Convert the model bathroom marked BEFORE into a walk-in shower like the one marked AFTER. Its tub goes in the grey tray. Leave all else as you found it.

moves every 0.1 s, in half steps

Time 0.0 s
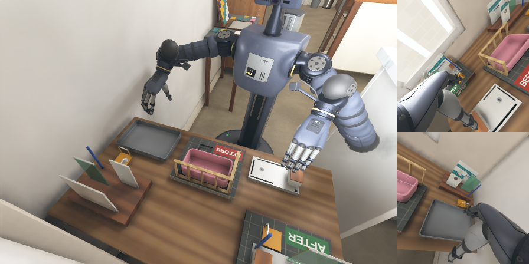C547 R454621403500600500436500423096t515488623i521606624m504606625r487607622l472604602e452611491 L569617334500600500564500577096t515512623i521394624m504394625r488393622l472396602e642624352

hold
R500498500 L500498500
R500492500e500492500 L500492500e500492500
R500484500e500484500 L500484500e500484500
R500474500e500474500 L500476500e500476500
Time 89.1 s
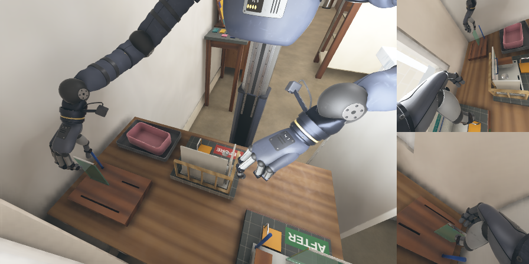C547 R400621333499600500462500407028t515525624i521569625m504568626r488568622l472570609e442567427 L531598309500600500597500523075t515498624i524408625m507409626r490459566l479461559e628517315

R502530501t500503500i500496500m500494500r500495500l500495500
R501524502t500503500i500496500m500494500r500495500l500495500
R500520500t500504500i500496500m500494500r500495500l500496500
R500512500t500504500i500496500m500494499r500495500l500496500
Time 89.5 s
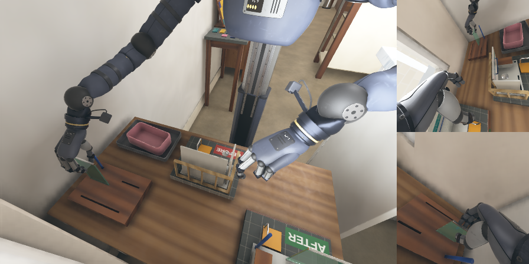C547 R400628333499600500462500407019t515529624i521564625m504560626r488562622l472563609e444568426 L531598309500600500597500523075t515498624i524408625m507409626r490459566l479461559e628517315

Rt500504500i500495500m500494499r500495500l500496500
Rt500504500i500495500m500495500r500495500l500496500
Rt500504500i500495500m500496500r500495500l500496500
Rt500504500i500495500m500496500r500495500l500496500
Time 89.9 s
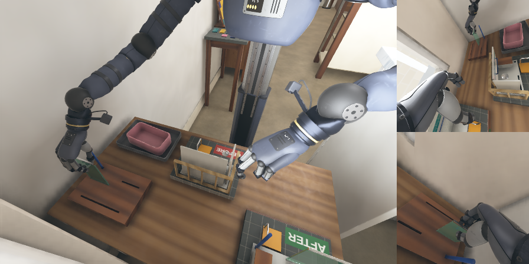C547 R400629333499600500462500407008t515533624i521559625m504554625r488556622l472559609e444569426 L531598309500600500597500523075t515498624i524408625m507409626r490459566l479461559e628517315

Rt500504500i500495500r500496500l500496500
Rt500501500i500495500m500499500l500496500
Rt500502500i500498500r500496500l500495500
Rt501507498i499498499m500498499r500499499l500495500
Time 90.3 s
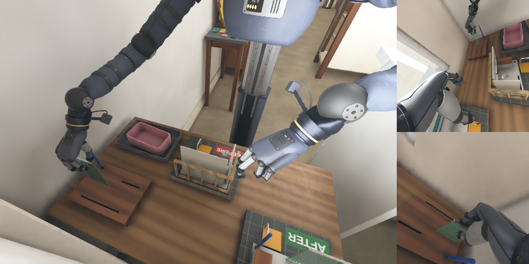C547 R400629333499600500462500407003t515535625i521553626m504552626r488552622l472553609e444569426 L531598309500600500597500523075t515498624i524408625m507409626r490459566l479461559e628517315

Rt501513496i499496498m500496498r500498499
Rt501515495i499495498r500497498
R500496500i500496498r500497499
R500480500t501514495i500495498m501495498
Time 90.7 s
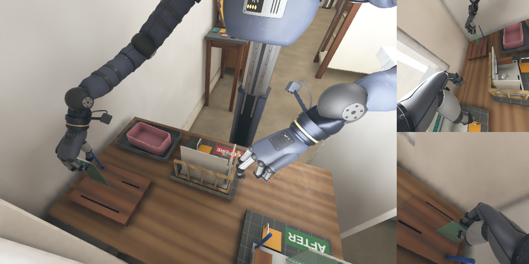C547 R400628333499600500462500407000t515537624i521552625m504552625r487551622l472551609e444569426 L531598309500600500597500523075t515498624i524408625m507409626r490459566l479461559e628517315

R500460500r501497499
R506446502
R517442505
R549446511500498500500
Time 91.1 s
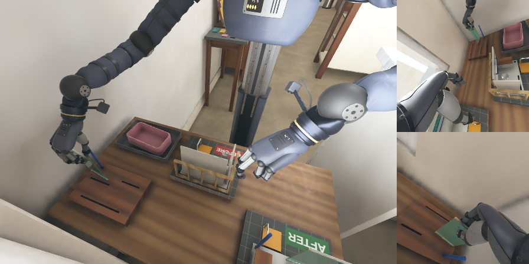C547 R403617334499600500462500407000t516538624i521553625m504551625r488550621l472550609e442567429 L531598309500600500597500523075t515498624i524408625m507409626r490459566l479461559e628517315

R578452517i499493497
R598462522501498502500
R605470526501496502500
R609478527
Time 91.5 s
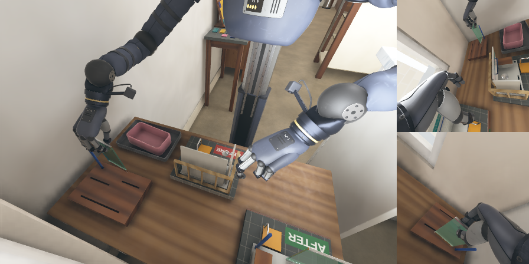C547 R423610339497600500465499406000t516538624i521553625m504551625r488549621l472550609e443571439 L531598309500600500597500523075t515498624i524408625m507409626r490459566l479461559e628517315

R607482527500496500500
R607486527499496502500
R607488527499496502500
R609490525499496502500
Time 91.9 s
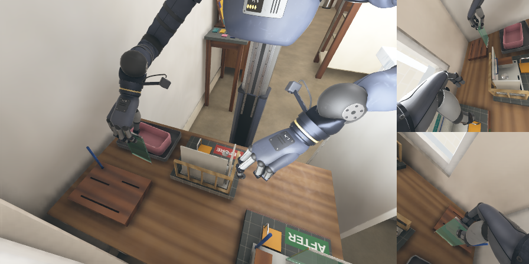C547 R443607344496600499467498406000t516538624i521553625m504551625r488549621l472550609e447576446 L531598309500600500597500523075t515498624i524408625m507409626r490459566l479461559e628517315

R610490523501496502500
R610492521
R609494519502496501500
R609496517499496502500
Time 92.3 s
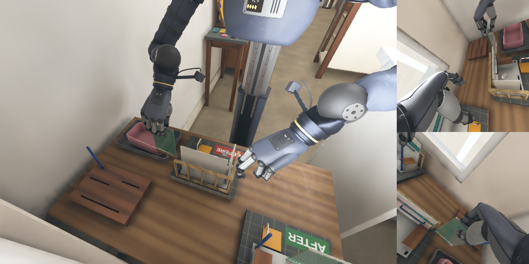C547 R469605349494600499469498405000t516538624i521553625m504551625r488549621l472550609e454581446 L531598309500600500597500523075t515498624i524408625m507409626r490459566l479461559e628517315

R609498517499496502500
R610500515e546528477
R611502511502498501500e551528472
R612506507499498502500e560528470
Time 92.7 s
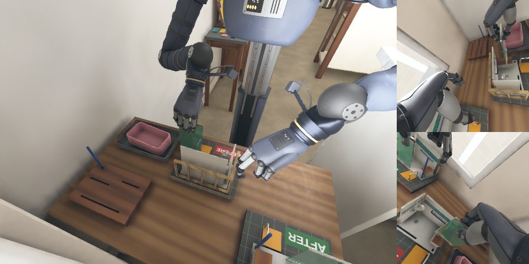C547 R492605352493600499471497404000t516538624i521553625m504551625r488549621l472550609e464588442 L531598309500600500597500523075t515498624i524408625m507409626r490459566l479461559e628517315

R611510503499498502500t499513496m500495497r499500500
R608518498
R603526495502496501500
R581538493
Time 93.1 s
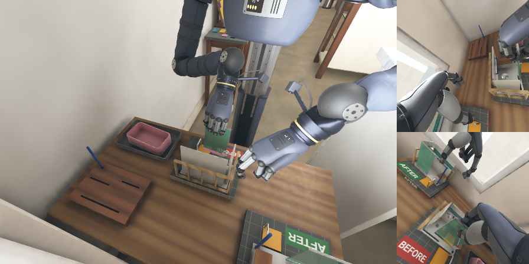C547 R515610352492600499473497404000t515538624i521553625m504551625r487550621l472550609e479593436 L531598309500600500597500523075t515498624i524408625m507409626r490459566l479461559e628517315

R554546492
R526546495
R508536500
R498520501
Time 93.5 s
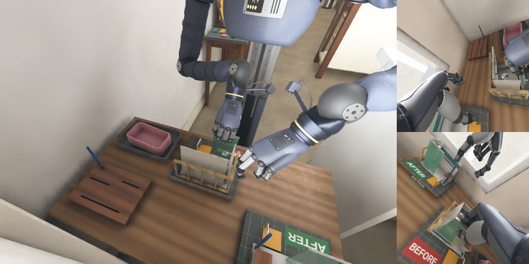C547 R520618351492600499473497404000t515538624i521553625m504551625r487550621l472550609e484594437 L531598309500600500597500523075t515498624i524408625m507409626r490459566l479461559e628517315

hold
hold
hold
hold
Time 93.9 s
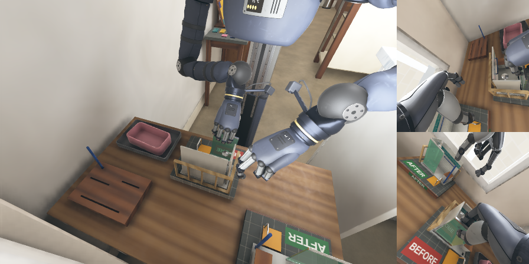C547 R520619351492600499473497404000t515538624i521553625m504551625r487550621l472550609e484594438 L531598309500600500597500523075t515498624i524408625m507409626r490459566l479461559e628517315

hold
hold
R501500496500498500500
R503504490499494502500
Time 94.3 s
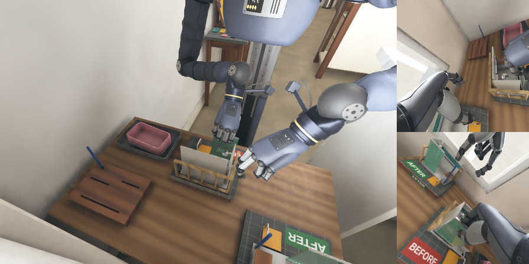C547 R520619350492600499474497403000t515538624i521553625m504551625r487550621l472550609e483594437 L531598309500600500597500523075t515498624i524408625m507409626r490459566l479461559e628517315

R501506490e490496491
R500508494500496500500
hold
hold
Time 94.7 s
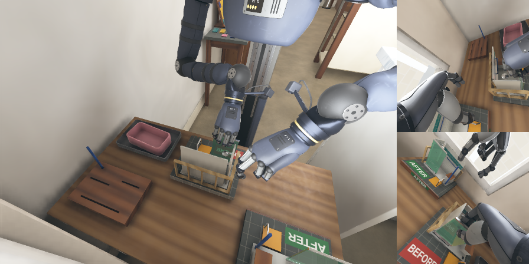C547 R520620349492600499477497403000t515538624i521553625m504551625r487550621l472550609e482594436 L531598309500600500597500523075t515498624i524408625m507409626r490459566l479461559e628517315

hold
hold
Rt498512496i500492497r501499500
R500500500
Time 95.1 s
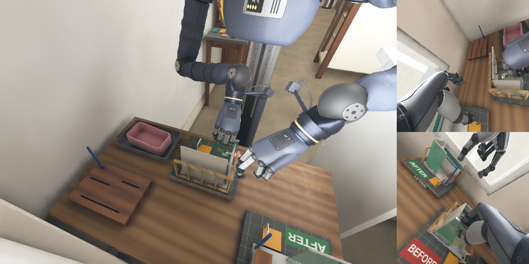C547 R520620349492600499477497403000t515538624i521553625m504551625r487550622l472550609e482594436 L531598309500600500597500523075t515498624i524408625m507409626r490459566l479461559e628517315

hold
hold
R501502502
R503506505
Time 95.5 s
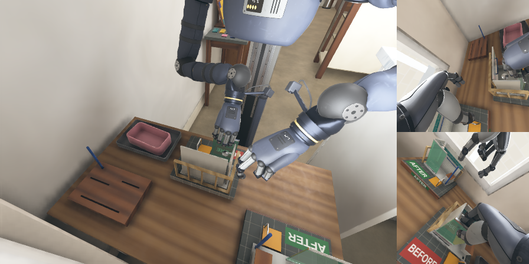C547 R520620349492600499477497403000t515537624i521552625m504551625r488550622l472550609e482594436 L531598309500600500597500523075t515498624i524408625m507409626r490459566l479461559e628517315

R503508505
R501508502
R502506499
R505504497
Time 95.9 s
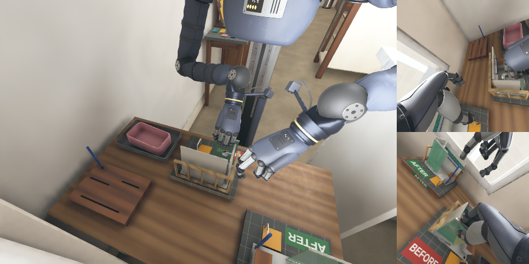C547 R520622350492600499477497403000t515537624i521552625m504551625r488550622l472550609e482594437 L531598309500600500597500523075t515498624i524408625m507409626r490459566l479461559e628517315

R507504496500498500500
R507506496
R498500501500500500500
R495500503
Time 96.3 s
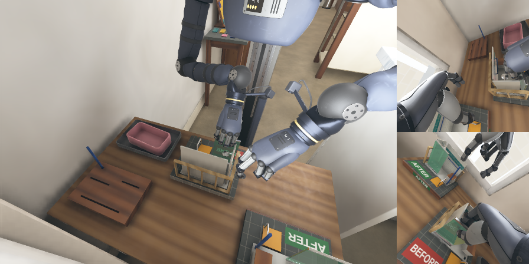C547 R521622350492600499477497403000t515537624i521552625m504551625r488550622l472550609e483594437 L531598309500600500597500523075t515498624i524408625m507409626r490459566l479461559e628517315

hold
hold
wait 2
R498498501
R497494503
